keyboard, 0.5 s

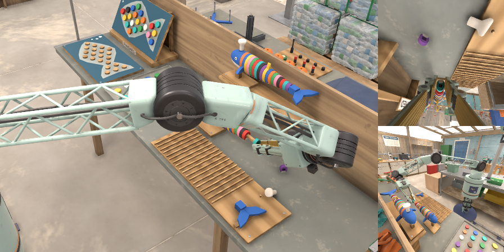R 256 929 1019, -46 59 67, -82 0 -57, 23. Base. Camera 1027, 0 63 77, 100 0 0

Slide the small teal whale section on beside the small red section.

> a17 w24 x23 B 0 0 0.1
